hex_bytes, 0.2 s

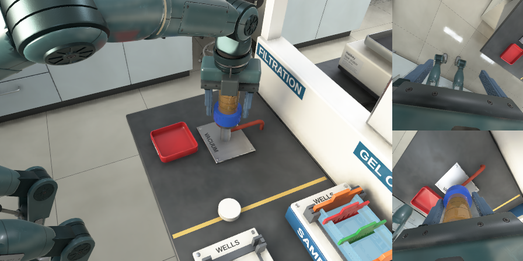R 65 455 486, 1 100 0, 99 -1 -11, 67. L -280 316 669, 0 100 0, 67 0 -74, 110. Camera 554, 0 73 68, 100 1 0

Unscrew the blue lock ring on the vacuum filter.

80B8017FE7FD80C8186458007FF800800800800000
